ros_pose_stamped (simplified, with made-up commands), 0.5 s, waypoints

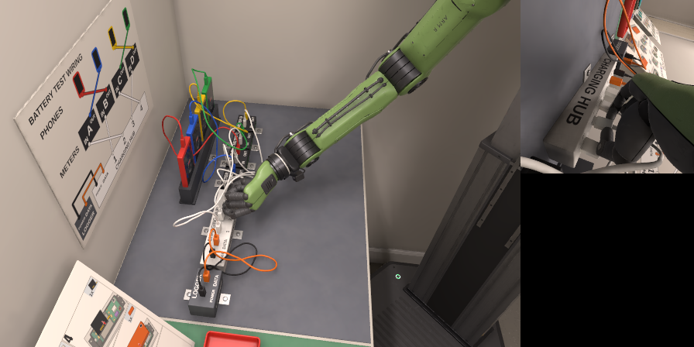R 494 -407 56, 68 -64 -37, 69 72 1, 4, tips 17 33 106, 19 60 108, 7 45 63, -10 43 55. Base. Camera 807 157 824, -41 -55 -73, -80 60 0
pose: {position: {x: 0.4943, y: -0.4069, z: 0.0561}, orientation: {x: 0.310, y: 0.767, z: -0.205, w: 0.523}}
gripper: {position: 0.0039}
thumb: {thumb_x: 0.0172, thumb_y: 0.0334, thumb_z: 0.1061}
index: {index_x: 0.0188, index_y: 0.0598, index_z: 0.1083}
middle: {middle_x: 0.0067, middle_y: 0.0448, middle_z: 0.0630}
ring: {ring_x: -0.0100, ring_y: 0.0433, ring_z: 0.0552}
base: {forward: 0.0000, left: 0.0000, turn_left: 0.000}

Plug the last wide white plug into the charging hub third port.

pose: {position: {x: 0.4910, y: -0.4082, z: 0.0511}, orientation: {x: 0.310, y: 0.769, z: -0.208, w: 0.518}}
gripper: {position: 0.0000}
thumb: {thumb_x: 0.0211, thumb_y: 0.0478, thumb_z: 0.0981}
index: {index_x: 0.0214, index_y: 0.0442, index_z: 0.0982}
ring: {ring_x: -0.0100, ring_y: 0.0433, ring_z: 0.0551}
